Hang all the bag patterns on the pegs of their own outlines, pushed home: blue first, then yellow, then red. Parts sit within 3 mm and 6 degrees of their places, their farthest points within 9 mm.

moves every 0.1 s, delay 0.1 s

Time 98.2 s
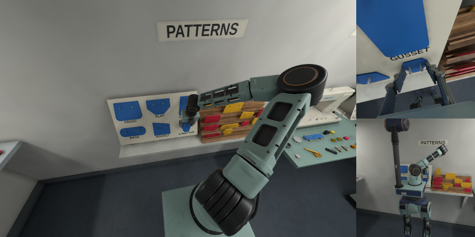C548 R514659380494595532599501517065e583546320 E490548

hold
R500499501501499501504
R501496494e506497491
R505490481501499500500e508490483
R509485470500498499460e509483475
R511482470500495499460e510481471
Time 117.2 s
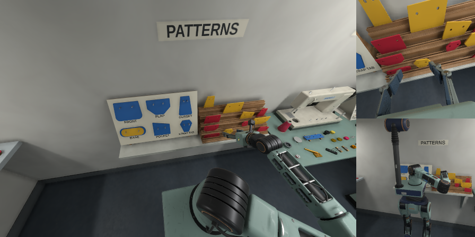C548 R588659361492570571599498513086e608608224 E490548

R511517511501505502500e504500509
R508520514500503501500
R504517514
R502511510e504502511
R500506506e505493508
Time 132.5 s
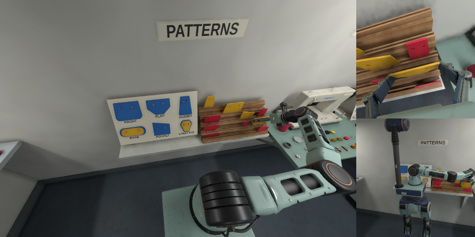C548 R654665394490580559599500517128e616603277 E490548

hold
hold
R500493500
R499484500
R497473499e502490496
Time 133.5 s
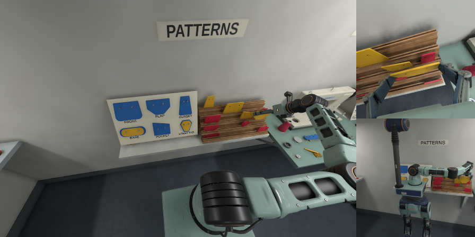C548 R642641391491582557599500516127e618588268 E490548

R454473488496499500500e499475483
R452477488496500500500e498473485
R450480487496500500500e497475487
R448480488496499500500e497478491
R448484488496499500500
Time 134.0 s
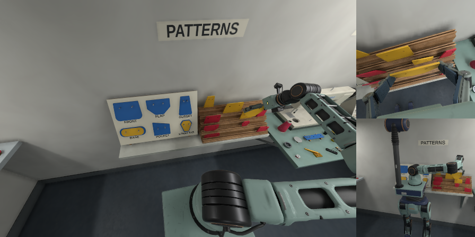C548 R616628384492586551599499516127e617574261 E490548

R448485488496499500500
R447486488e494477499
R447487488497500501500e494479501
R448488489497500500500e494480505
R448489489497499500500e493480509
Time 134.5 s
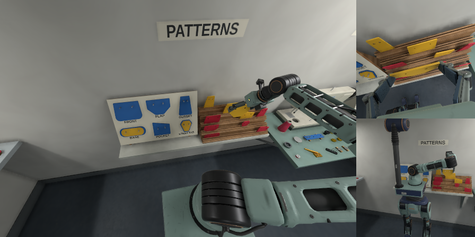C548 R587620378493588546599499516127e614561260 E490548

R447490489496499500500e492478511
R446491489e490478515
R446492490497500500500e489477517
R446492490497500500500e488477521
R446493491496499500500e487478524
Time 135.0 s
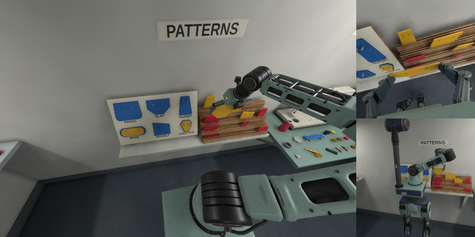C548 R558616372494591541599499516127e608548268 E490548

R446493491497499501500e483478526
R447494492497500500500e481478527
R446494492497500500500e479478531
R446495493497499500500e476479533
R445496494497499500500e472479533
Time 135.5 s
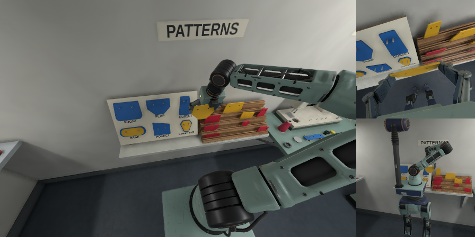C548 R528612367495593536599499516127e596535284 E490548

R445497495497500500500e468481535
R445498497496500500500
R445499499496500500500
R445500501496499500500e460489535
R446502504497499500500e459496537
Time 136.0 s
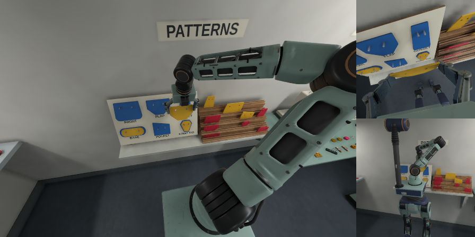C548 R498611366496596529599499516127e575525304 E490548

R446504509496500500500e457501539
R449508516496500500500e457507540
R455512523497500501500e462514538
R468513527498499501500e471516531
R479513527e480516524
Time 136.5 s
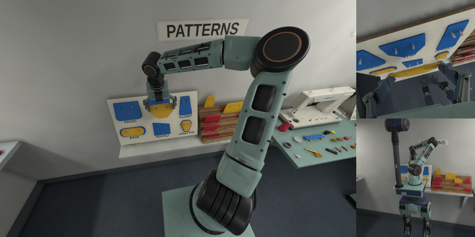C548 R473617375497598521599499516127e553530325 E490548

R490510521e490512515
R496506514e496508508
R499503508
R500502505
hold
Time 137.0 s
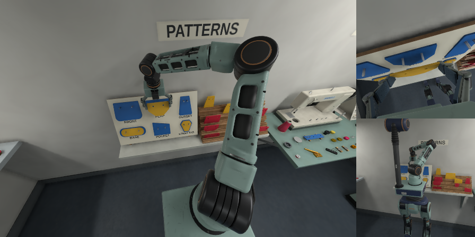C548 R469620383496598522599500517127e550534330 E490548

hold
hold
R499500505498500500500
R498502509497500500500
R499503509497500500500
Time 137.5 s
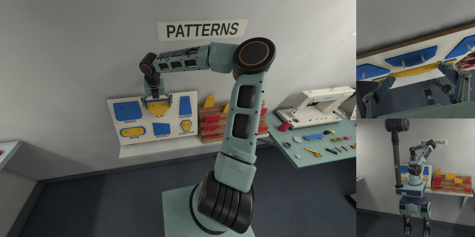C548 R469620385496598519599500517127e549536332 E490548

R500503507
R499503507
R498504508
R499503507
R500502506
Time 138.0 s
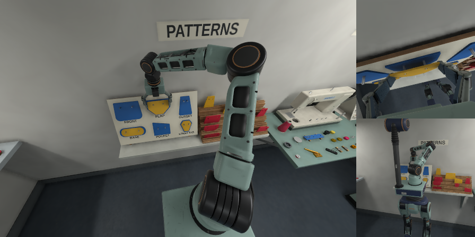C548 R468622388496598518599500517127e547538334 E490548

R500501504
hold
R500500502
hold
R500500502500501500510
R500500502500501500508
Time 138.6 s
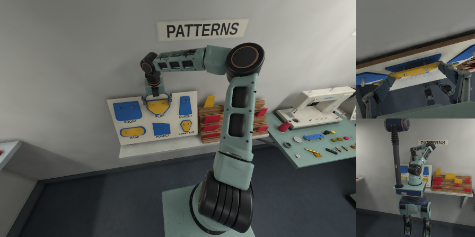C548 R468622389496598518599501517130e547538334 E490548

hold
hold
R501499498
R502493491
R503488485e509491491
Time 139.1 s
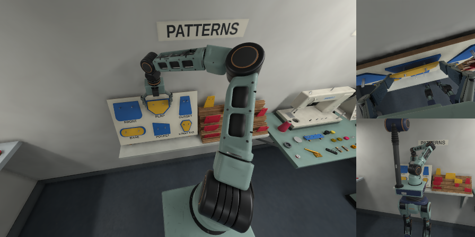C548 R469621388496598518599501516135e547537333 E490548

R502490487e507494493
R501495494e504497497
R500499498500500500500
hold
hold
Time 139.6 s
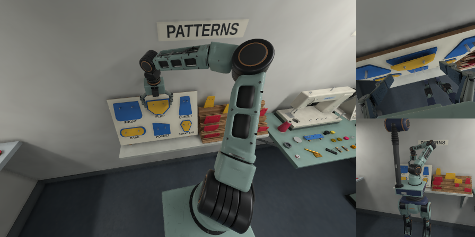C548 R469619384496598519599501516135e549535331 E490548

R500500500500500500473
hold
hold
hold
hold
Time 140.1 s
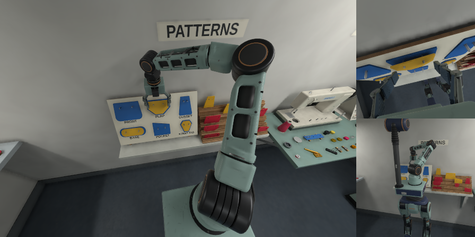C548 R469619384496598519599501516108e549535331 E490548

hold
R500500501
R499503507
R498506512
R497507515
R497507515
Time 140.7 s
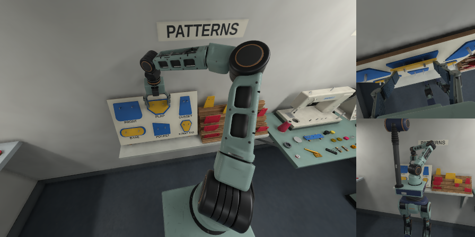C548 R468620388496598519599501517108e547538334 E490548

R498505511500500500500
R499503508
hold
hold
R500501502501500501503
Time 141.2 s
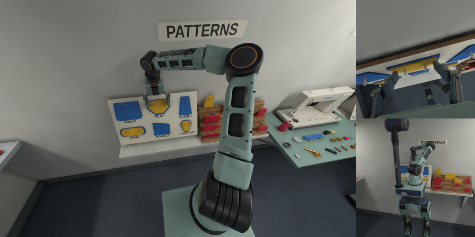C548 R468621390497598518599501516109e546539335 E490548

R502497494
R506492482501500500500e511489488
R511486470e517485482
R521484465502500500500e525479473
R531486465502500500500e533477465
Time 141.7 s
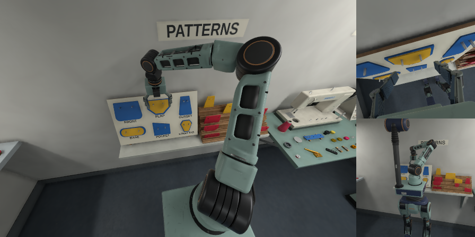C548 R474616378496598520599501516112e554531326 E490548

R540489469503500500500e538481461
R546492475503500501500e541487459
R550495481503500501500e542494459
R552498485503500500500e542501460
R553500489503500500500e541507460
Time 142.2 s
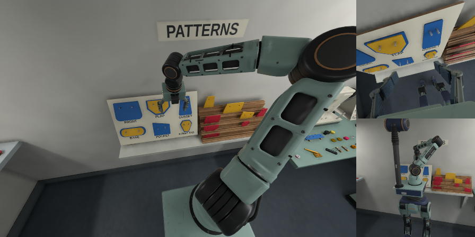C548 R498612366494596528599501517112e577525303 E490548

R552501492503500500500e539511461
R553502494503500500500e538515461
R552503495503500500500e535518460
R554505497503500500500e532521459
R553505498504500500500e528523460
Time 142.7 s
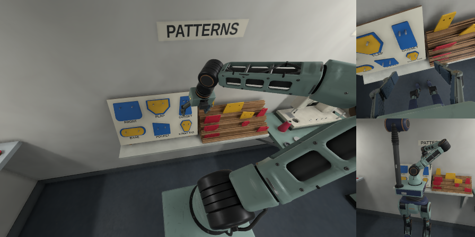C548 R527613362493594534598501517112e597534281 E490548

R553505500504500500500e525524460
R553506501504501500500e521525462
R553507502504501500500e518526463
R552507503504500500500e514526466
R551508504504500500500e512526469
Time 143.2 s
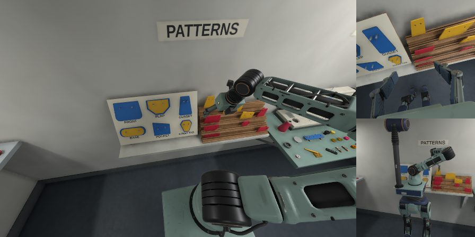C548 R556616363491591542598501517112e609549260 E490548

R552509505505501500500e510527471
R553509506505501500500e508526474
R552510506505500500500e506526479
R551511508505500500500e506527482
R550512509506501500500e505528487
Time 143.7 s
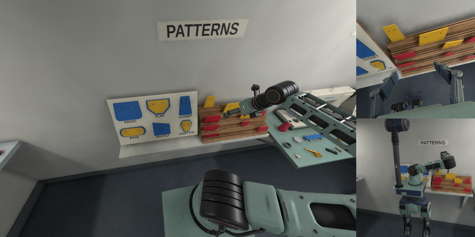C548 R585622366490586550598501518112e614565246 E490548

R550513511506501500500e505528490
R550514512506500501500e504527494
R549515514507500501500e504529498
R547518516507501500500e504531500
R544521519508501500500e504533506
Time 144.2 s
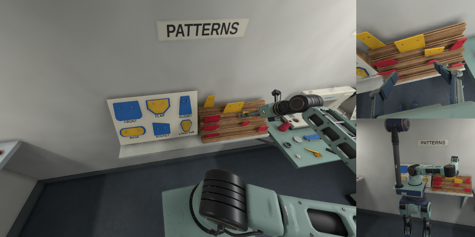C548 R613630373489579560598501518112e616582244 E490548

R540523523508500501500e504534510
R534527527508500501500e503532517
R526530530507501500500e502530521
R515527529e501524523
R506522524502501500500e500516519
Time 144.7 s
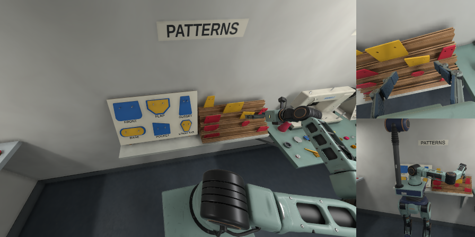C548 R629645387487572569598500518112e618599253 E490548

R501516517
R499510510
R499504506
R499502504
R499501502
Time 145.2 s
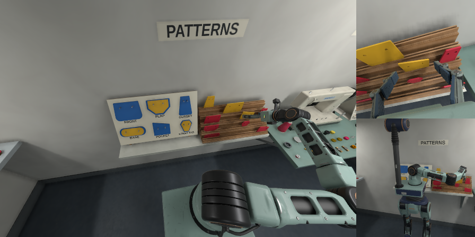C548 R629650393488571569598500517112e618602258 E490548

hold
hold
hold
R499503503
R499507507499501499500
R498510510
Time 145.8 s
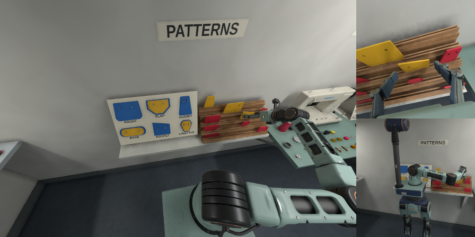C548 R629651394488571569599500517112e618601260 E490548

R498510511
R498510510
R499508507
R499505504
R500502502
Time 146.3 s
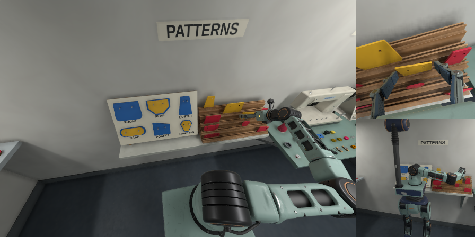C548 R628656399489572569599500516112e618603264 E490548

hold
hold
R500500500500500500474
hold
hold
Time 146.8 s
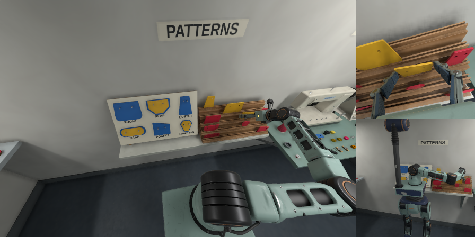C548 R628657399489572569599499516101e618603265 E490548

hold
hold
hold
hold
hold
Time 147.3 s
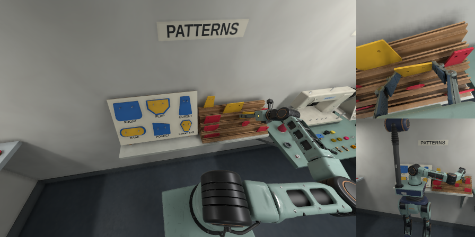C548 R628657399489572569599500516098e618603265 E490548

R500493500
R500484500e501495501
R497473499e501490498
R493465497
R483460493498500500500
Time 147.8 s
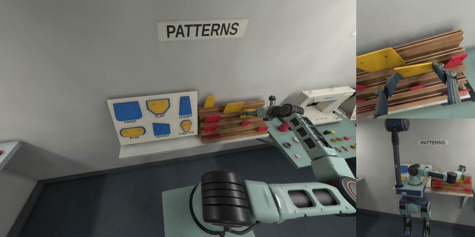C548 R627647398489572569599499516098e618598263 E490548

R471461488495500500500e502467494
R461468485493500499500e500465494
R456477482492499499500e498464496
R452484481492499499500e497467498
R450489480492500499500e497473498
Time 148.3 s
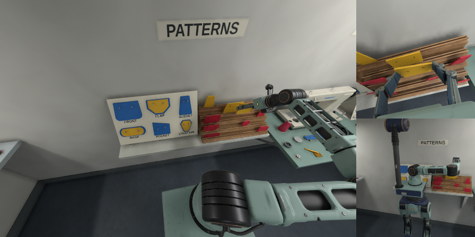C548 R606630390491580560599499516098e618578260 E490548

R449493480493500499500e496475501
R448496480494499500500e496478501
R448498481495499500500e495478504
R449499481495499500500e495480507
R449501482495500500500e495481511
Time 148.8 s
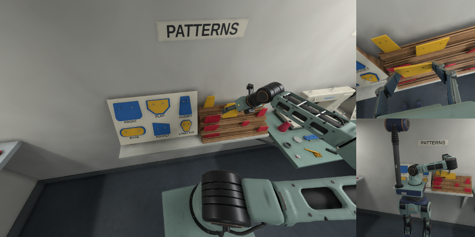C548 R578628379493586551599499516098e615565262 E490548

R449502482495500500500e494481515
R448503481496499499500e493481518
R448504482496499500500e492483522
R449505483496500500500e491484527
R449506483496500500500e489484530
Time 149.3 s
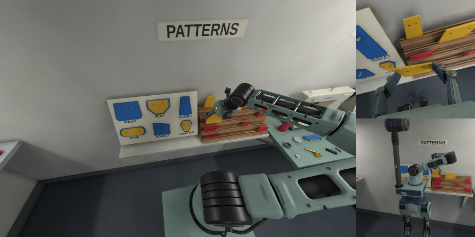C548 R549630369494589544599499516098e611555273 E490548

R448507482497500500500e486483534
R449508482497500500500e484485537
R450509483497499500500e480486541
R449510484497499500500e475487546
R449511485497500500500e471489548
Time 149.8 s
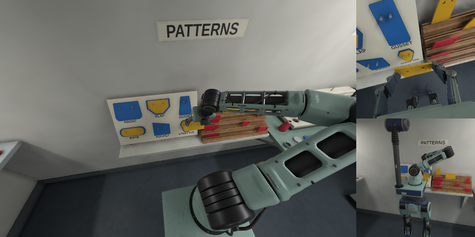C548 R521634360495592539599498516098e600546295 E490548

R449512485497500500500e466491549
R449513486e461494550
R449515488498500501500e456497549
R449517491497500501500e452502548
R449519496e450509546
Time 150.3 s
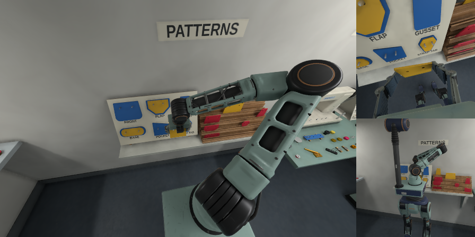C548 R493642353496594535599498515098e577543322 E490548

R452523504498499500500e451515542
R459524513e458519534
R469521520e471520525
R481517523
R491511519
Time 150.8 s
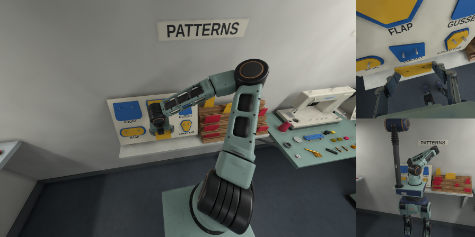C548 R474654360497594533599498516098e556552339 E490548

R496507513
R499503508
R499501504
R500500502
hold
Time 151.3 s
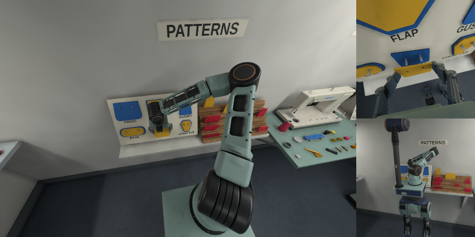C548 R472656364496594533599499516098e555554340 E490548

hold
R500500500
R500500501
R500502504498500500500
R499503507497500501500
R499503507498500501500
R499503506499500500500
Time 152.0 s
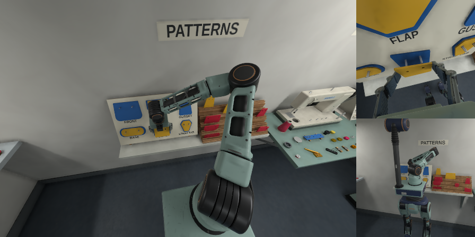C548 R472657366495595531599500516098e556555341 E490548

R499503507
R499503508
R499503507
R499502505
hold
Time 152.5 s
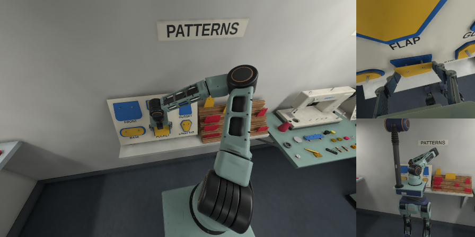C548 R471659370495595530599500517098e555556342 E490548

R500500501
hold
hold
R500500501500500500510
R500500501500500500508
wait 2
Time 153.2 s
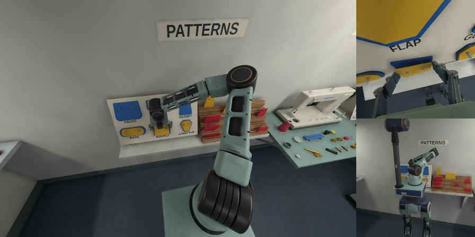C548 R471659370495595530599500517106e555557342 E490548

R501497495e503502500
R502492488e505496497
R503491487
R502495491
hold
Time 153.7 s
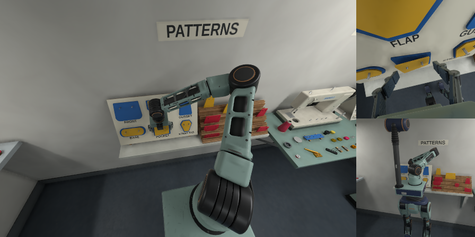C548 R472656366495595531599500517106e557555341 E490548

R500500499
R500500500500500500473
hold
hold
hold
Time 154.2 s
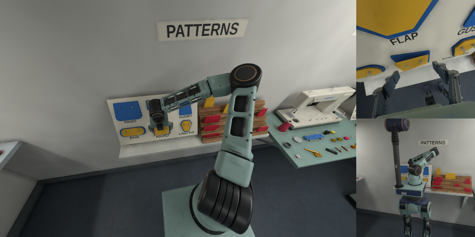C548 R472656366495595531599500516094e557555340 E490548

hold
hold
R499500501
R499502506
R498505511
